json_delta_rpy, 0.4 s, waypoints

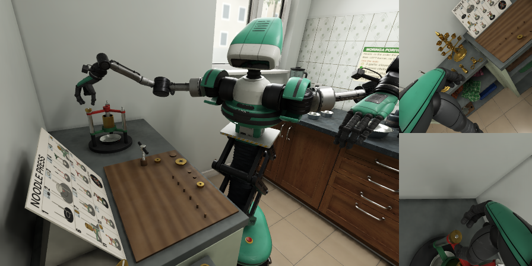R 518 -652 265, 1 0 -100, 41 -91 0, 41, tips 15 19 124, 23 75 125, 6 75 125, -10 40 66, -21 39 59. L 322 411 321, 1 0 -100, -87 50 -1, 96, tips 15 12 123, 21 -106 124, 4 -106 125, -13 -107 122, -28 -104 102. Base. Camera 1003 339 539, -77 -51 -39, -57 82 5

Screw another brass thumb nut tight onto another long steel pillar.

{"right": {"position": {"x": -7.0, "y": 46.0, "z": 22.8}, "rotation": {"roll": -0.1, "pitch": 0.4, "yaw": 12.2}, "grip": 0.44, "thumb": {"thumb_x": 0.1, "thumb_y": -0.5, "thumb_z": 0.0}, "index": {"index_x": 0.0, "index_y": 0.3, "index_z": 0.0}, "middle": {"middle_x": 0.0, "middle_y": 0.3, "middle_z": 0.0}, "little": {"little_x": 0.2, "little_y": 0.1, "little_z": 0.0}}, "left": {"position": {"x": -0.1, "y": 0.3, "z": -0.2}}, "base": {"forward": -0.1, "left": 0.0, "turn_left": 0.0}}
